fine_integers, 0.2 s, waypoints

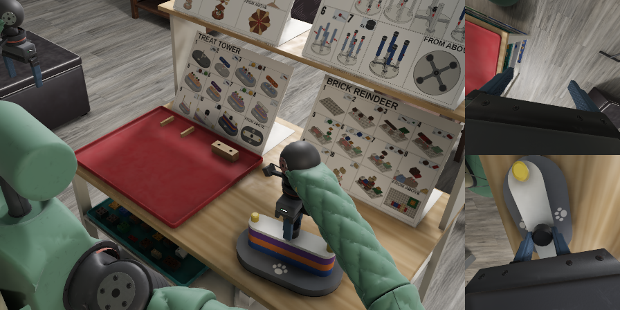R 465 -403 118, 0 0 -100, 100 -3 0, 36. L 517 551 227, 0 0 -100, 0 100 0, 110. Camera -339 -710 989, 68 40 -61, 52 -86 1
46529,-40319,11834,22493,21887,20,3616,51695,55083,22675,-1,-31389,-23,11000

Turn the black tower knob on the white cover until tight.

46502,-40260,11820,24403,19739,0,2511,51685,55088,22676,0,-31400,-26,11000
